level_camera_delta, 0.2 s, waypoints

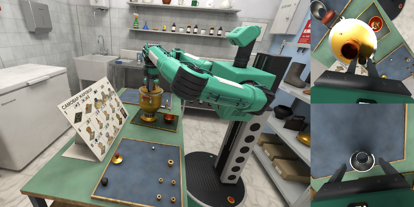R -4 452 1089, 0 100 0, 98 0 -21, 102. L -12 296 805, -1 100 0, 46 0 -89, 31. Base. Camera 541, 3 44 90, 100 -8 0

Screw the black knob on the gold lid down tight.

R500500500500500500500 L500497499500489500508
